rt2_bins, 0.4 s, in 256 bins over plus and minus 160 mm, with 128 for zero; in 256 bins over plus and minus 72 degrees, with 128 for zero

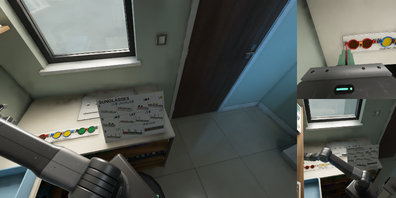R 740 249 113, 0 -1 -100, -56 -83 1, 4. Base. Head -46 45. Camera -111 -57 777, 49 -51 -71, -72 -69 0

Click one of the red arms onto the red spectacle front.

0 127 128 115 128 128 128 255 128 128 128 128 128
